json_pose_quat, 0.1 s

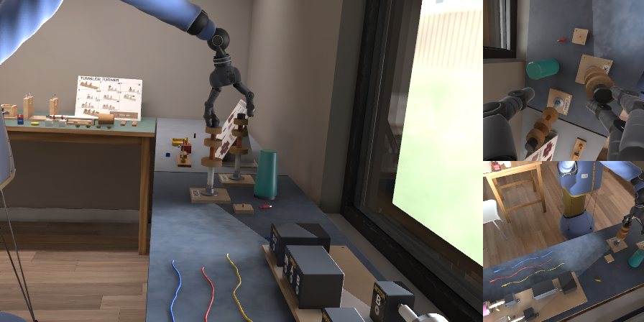R 936 -42 295, 26 6 -96, -95 -14 -26, 115, tips 0 -65 177, 15 90 173, -15 54 179. Base. Camera 683 -1748 529, 17 96 -22, 99 -15 7
{"arm": {"position": [0.936, -0.042, 0.295], "rotation": [0.108, -0.753, 0.645, -0.077], "gripper": 0.115, "thumb": [0.000, -0.065, 0.177], "index": [0.015, 0.090, 0.173], "middle": [-0.015, 0.054, 0.179]}, "base": [0.000, 0.000, 0.000]}

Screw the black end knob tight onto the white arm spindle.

{"arm": {"position": [0.941, -0.044, 0.292], "rotation": [0.123, -0.757, 0.635, -0.088], "gripper": 0.098, "thumb": [0.000, -0.066, 0.177], "index": [0.015, 0.018, 0.173], "middle": [-0.015, 0.077, 0.176]}}
